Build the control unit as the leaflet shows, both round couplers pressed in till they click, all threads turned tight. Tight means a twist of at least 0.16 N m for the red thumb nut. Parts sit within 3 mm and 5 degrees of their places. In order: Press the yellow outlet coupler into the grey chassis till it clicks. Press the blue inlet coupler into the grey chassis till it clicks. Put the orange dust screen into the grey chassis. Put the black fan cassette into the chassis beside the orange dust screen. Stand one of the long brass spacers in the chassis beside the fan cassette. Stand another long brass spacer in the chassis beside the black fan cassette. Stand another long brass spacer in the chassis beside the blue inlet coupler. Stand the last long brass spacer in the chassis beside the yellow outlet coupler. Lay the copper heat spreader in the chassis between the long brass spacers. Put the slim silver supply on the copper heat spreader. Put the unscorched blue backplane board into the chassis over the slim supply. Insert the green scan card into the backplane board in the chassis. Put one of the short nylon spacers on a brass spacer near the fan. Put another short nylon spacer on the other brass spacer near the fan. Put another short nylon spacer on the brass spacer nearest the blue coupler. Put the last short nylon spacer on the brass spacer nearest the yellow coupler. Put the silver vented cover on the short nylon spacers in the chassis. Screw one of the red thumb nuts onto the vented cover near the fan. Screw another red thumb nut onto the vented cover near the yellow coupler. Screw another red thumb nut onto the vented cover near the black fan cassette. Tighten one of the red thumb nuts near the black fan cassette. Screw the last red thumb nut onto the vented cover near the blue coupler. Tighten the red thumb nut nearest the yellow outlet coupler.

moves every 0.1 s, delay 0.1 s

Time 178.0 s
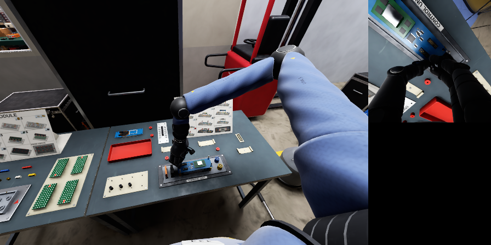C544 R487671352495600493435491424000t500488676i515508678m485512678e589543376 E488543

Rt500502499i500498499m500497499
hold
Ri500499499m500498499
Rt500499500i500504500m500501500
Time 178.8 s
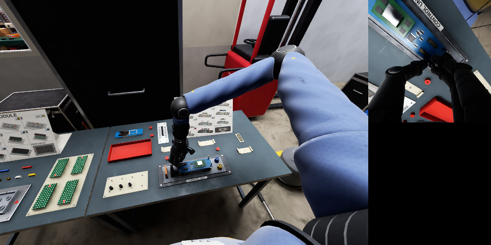C544 R487671352495600493435491424008t500484676i515513677m485515678e589543376 E488543

Ri500501500m500501500
hold
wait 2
R499491499
R499483498
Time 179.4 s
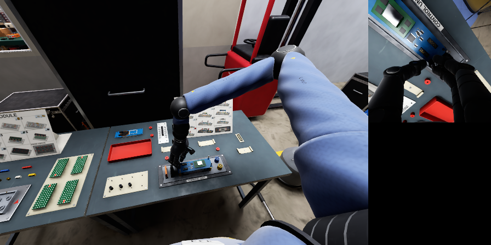C544 R487671352495600493435491424013t500482676i515516678m485517678e589543376 E488543

R498473498
R494468496500501499500t500497500i500503500m500503500
R477471490500507499500e482481504
R458480483501512499500m500502500e460489510
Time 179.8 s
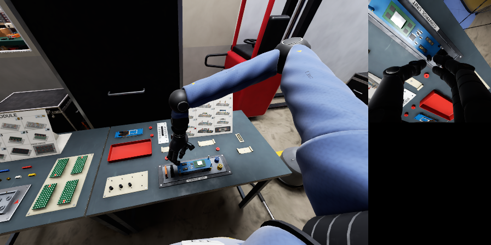C544 R485660352495600494434492425015t500480676i515518678m485518678e589537376 E488543

R444493479501516499500e443501513
R439505476500518500500e436510511
R439511476500518500500
R440511475501518500500
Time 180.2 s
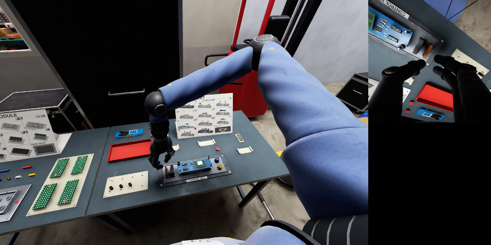C544 R460659343494600495416493446018t500479676i515519678m485519678e560537382 E488543

R439510474501519500500
R440510475501518500500e435516498
R443512476501517501500e438514494
R448513479501516501500
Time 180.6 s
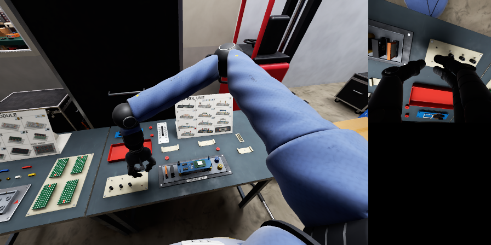C544 R437663334494600497406494467018t500479676i515519678m485519678e537542382 E488543

R459515484501512501500
R471518488500509500500
R485516493
R493512496501502501500
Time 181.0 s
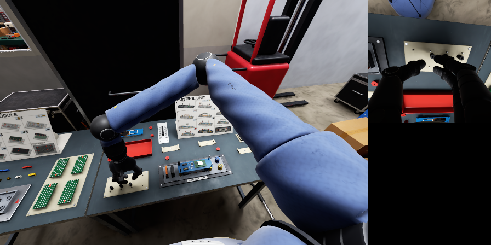C544 R422671329494600499402494483018t500479676i515519678m485519678e517549380 E488543

R499505499
R500501499
hold
hold
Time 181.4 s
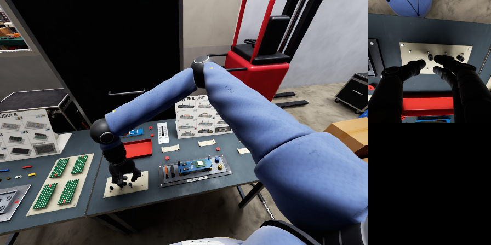C544 R421673328493600500402493483018t500479676i515519678m485519678e515552379 E488543

R499505498
R499512498
R499517498
R499518498
R500515498
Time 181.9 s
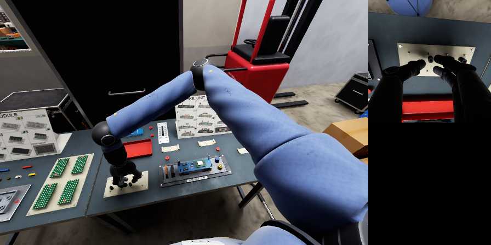C544 R421678328493600500402493483018t500479676i515519678m485519678e515556379 E488543

R500510498500500500500
R500505499
hold
hold
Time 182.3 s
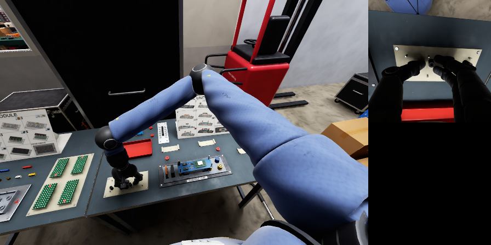C544 R421683328493600499402493483018t500479676i515519678m485519678e514560379 E488543

R499499499t500503500i500496500m500496500
Rt500504500m500495500
Rt500504500i500496500m500495500
Rt500504500i500495500m500495500
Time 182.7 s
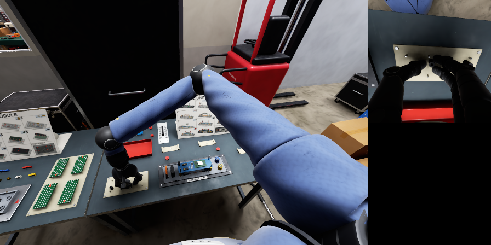C544 R421683328493600499402493483012t500482676i515516678m485516678e515560379 E488543

Rt500504500m500495500
Rt500504500i500495500m500495500
Rt500504500i500495500m500495500
Rt500499500i500499500m500499500
